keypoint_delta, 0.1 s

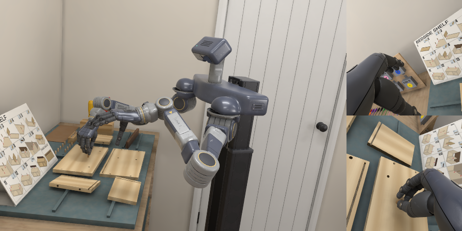R -331 585 1454, 0 100 0, -36 0 -93, 0, tips 15 42 125, 24 57 126, 6 54 125, -10 40 64, -22 39 58. L -207 392 1153, -54 82 -18, 78 57 26, 96, tips 15 12 123, 21 -106 124, 4 -106 125, -13 -107 122, -28 -104 102. Base. Camera 678, 3 25 97, 99 -10 0

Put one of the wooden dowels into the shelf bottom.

R548501477500499499505499498t500502499i500499500m500499500r500500500l500500500 B500500500
